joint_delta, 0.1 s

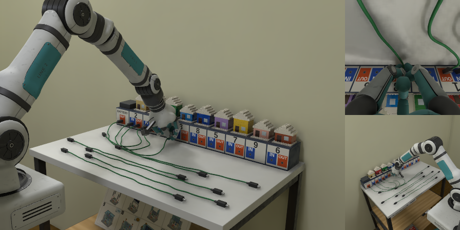R joints -6 35 95 -9 19 -23, 759 55 29, 52 0 -85, 69 59 42, 17, tips 0 14 125, -13 9 108, 11 2 146, 15 -19 82, -2 -6 144. Torso joints 541. Base. Camera -357 -831 504, 76 60 -27, 62 -78 2

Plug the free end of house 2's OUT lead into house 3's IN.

R501513476508507490505t500514476i493498485m485493491r498502511l501510495
